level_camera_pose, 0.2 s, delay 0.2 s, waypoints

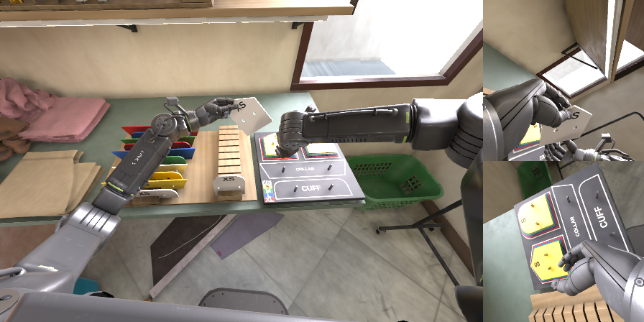R 132 445 453, -29 46 84, 53 81 -26, 24, tips 13 21 104, 18 58 105, 4 58 105, -11 58 102, -23 59 92. L -19 323 461, 97 -17 -19, -21 -12 -97, 0, tips 13 -34 104, 20 -45 105, 5 -44 105, -8 -35 47, -18 -35 42. Base. Head 4 51. Camera 583, 0 78 63, 100 0 0
R533611363471546584553581474024t500500500i500500500m500500500r500500500l500500500 L495581365597483481479488403000t500500500i500500500m500500500r500500500l500500500 B500500500 E500500

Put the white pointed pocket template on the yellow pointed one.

R534609362461532586557582496024 L500579369592465483475480405000t506466478i495519490m498517489l501501501 E501500
